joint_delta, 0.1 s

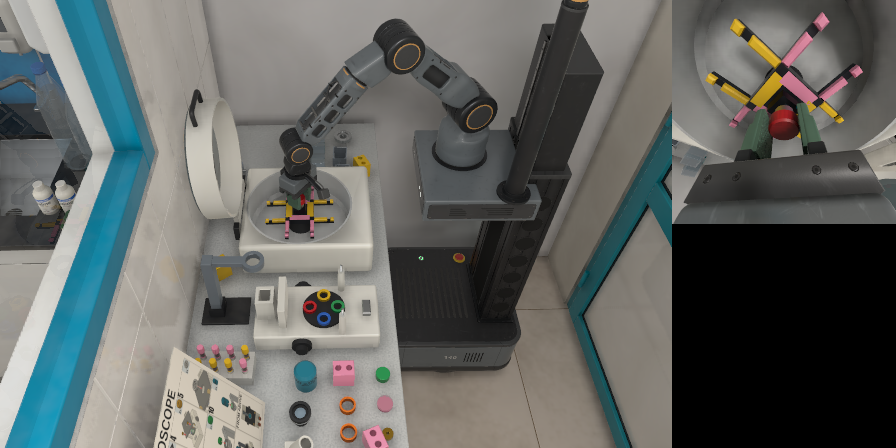R joints -20 39 97 -1 43 -123, 516 163 134, 1 -1 -100, 59 81 0, 32. Torso joints 557. Base. Camera 417 1229 1228, 0 -67 -75, -100 0 0

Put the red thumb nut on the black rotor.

R502501499500500498468 B500500500
